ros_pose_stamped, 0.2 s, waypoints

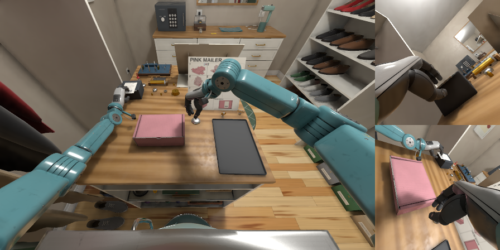R 516 -24 140, -11 3 -99, 76 65 -7, 14, tips 15 32 124, 21 61 125, 4 61 126. L 748 350 76, 85 6 -53, -53 -3 -85, 24, tips 15 -27 124, 21 -66 125, 4 -66 125. Base. Head 0 50. Camera 139 0 518, 64 0 -77, 0 -100 0
right_pose: {position: {x: 0.5162, y: -0.0242, z: 0.1403}, orientation: {x: -0.420, y: -0.906, z: 0.011, w: 0.058}}
right_gripper: {position: 0.0142}
right_thumb: {thumb_x: 0.0148, thumb_y: 0.0320, thumb_z: 0.1241}
right_index: {index_x: 0.0209, index_y: 0.0611, index_z: 0.1255}
right_middle: {middle_x: 0.0042, middle_y: 0.0613, middle_z: 0.1255}
left_pose: {position: {x: 0.7475, y: 0.3502, z: 0.0764}, orientation: {x: -0.637, y: 0.599, z: -0.328, w: 0.357}}
left_gripper: {position: 0.0243}
left_thumb: {thumb_x: 0.0148, thumb_y: -0.0271, thumb_z: 0.1243}
left_index: {index_x: 0.0211, index_y: -0.0664, index_z: 0.1255}
left_middle: {middle_x: 0.0040, middle_y: -0.0664, middle_z: 0.1250}
base: {forward: 0.0000, left: 0.0000, turn_left: 0.000}
head: {pan: -0.001, tilt: 0.872}

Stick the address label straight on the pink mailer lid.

right_pose: {position: {x: 0.5160, y: -0.0243, z: 0.1404}, orientation: {x: -0.424, y: -0.904, z: 0.010, w: 0.055}}
right_gripper: {position: 0.0137}
right_thumb: {thumb_x: 0.0148, thumb_y: 0.0316, thumb_z: 0.1243}
right_index: {index_x: 0.0208, index_y: 0.0610, index_z: 0.1258}
right_middle: {middle_x: 0.0042, middle_y: 0.0612, middle_z: 0.1255}
left_pose: {position: {x: 0.7555, y: 0.3502, z: 0.0764}, orientation: {x: -0.638, y: 0.599, z: -0.327, w: 0.357}}
left_gripper: {position: 0.0241}
left_thumb: {thumb_x: 0.0147, thumb_y: -0.0274, thumb_z: 0.1245}
left_index: {index_x: 0.0210, index_y: -0.0666, index_z: 0.1255}
left_middle: {middle_x: 0.0040, middle_y: -0.0666, middle_z: 0.1248}
base: {forward: -0.0008, left: 0.0000, turn_left: 0.000}
head: {pan: -0.016, tilt: 0.868}
